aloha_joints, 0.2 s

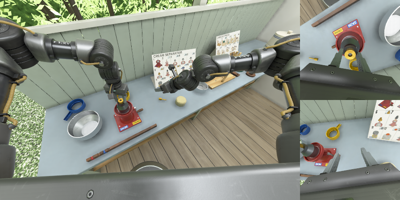R joints 100 34 -111 119 -38 -30 -54, 572 -92 1010, 56 44 -71, 62 -79 0, 66. L joints 106 21 -110 106 -72 10 161, 502 154 981, 0 0 -100, 22 98 0, 42. Torso joints 758. Base. Camera 126 -4 1447, 62 -3 -78, -5 -100 0
[1.842, 0.363, -1.924, 1.849, -1.260, 0.174, 2.815, 0.38, 1.745, 0.585, -1.935, 2.078, -0.655, -0.531, -0.942, 0.60, 0.758, 0.000, 0.000, 0.000]

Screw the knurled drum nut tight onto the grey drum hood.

[1.842, 0.362, -1.924, 1.849, -1.260, 0.174, 2.816, 0.02, 1.745, 0.586, -1.934, 2.078, -0.655, -0.531, -0.943, 0.60, 0.758, 0.000, 0.000, 0.000]
